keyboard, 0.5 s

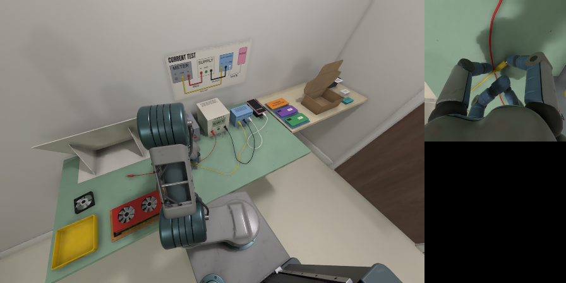R -104 706 415, 9 100 -3, 30 0 95, 26, tips 0 -22 157, 45 0 158, 0 22 157, 20 0 116. Base. Head -28 51. Camera 737, 0 78 62, 100 0 0

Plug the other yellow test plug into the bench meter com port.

> f7 w1 ring 2 0 -11
